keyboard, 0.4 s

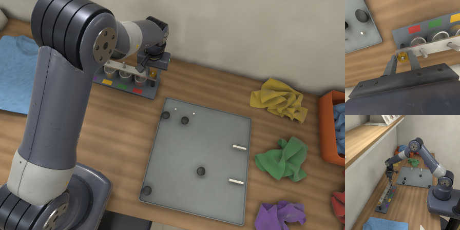R -2 702 462, 0 100 0, -98 0 22, 34. Base. Camera 812, 10 92 38, 99 -11 0

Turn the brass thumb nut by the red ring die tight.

> q30
